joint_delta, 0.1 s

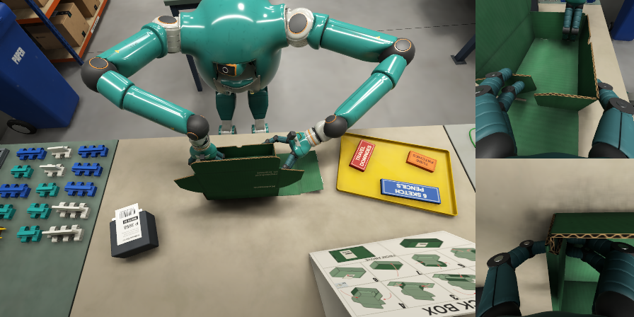R joints 127 55 -103 106 97 -70 -20, 501 -112 16, 7 -6 -100, -7 100 -7, 21, tips 0 -15 128, 12 23 130, -12 22 130. L joints 80 85 -66 115 139 -28 20, 498 117 62, 20 -85 -49, -98 -19 -8, 111, tips 0 64 145, 12 -72 144, -12 -57 147. Torso joints 384. Base. Camera 863 71 785, -45 -8 -89, -1 100 -9

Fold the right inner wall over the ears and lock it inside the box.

R500499500496501499497479t500513491i500486494m500487494 L500489489482508481517485t500499501i500511503m500496499 B500500500
